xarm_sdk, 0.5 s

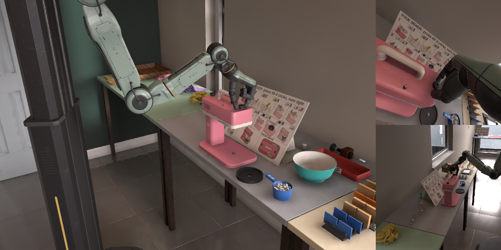R 597 169 1071, 0 -1 -100, 92 40 -1, 14, tips 19 33 149, 20 79 150, 8 54 76, -13 51 68. Base. Camera 405 -1178 1549, -2 92 -39, 100 1 -3
arm.set_servo_cartesian([597.4, 169.2, 1070.9, -179.5, 0.6, 113.7])
arm.set_gripper_position(105)
arm.move_thumb(19.5, 32.9, 148.7)
arm.move_index(20.5, 78.8, 149.6)
arm.move_middle(8.4, 53.7, 76.3)
arm.move_ring(-13.4, 50.8, 68.2)
base.move(0.0, 0.0, 0.0)

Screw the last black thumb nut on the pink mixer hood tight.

arm.set_servo_cartesian([597.4, 169.5, 1070.5, -179.7, 0.0, 157.7])
arm.set_gripper_position(108)
arm.move_thumb(19.5, 33.7, 148.7)
arm.move_index(20.5, 80.5, 149.6)
arm.move_middle(7.4, 52.2, 89.3)
arm.move_ring(-13.3, 48.3, 79.8)
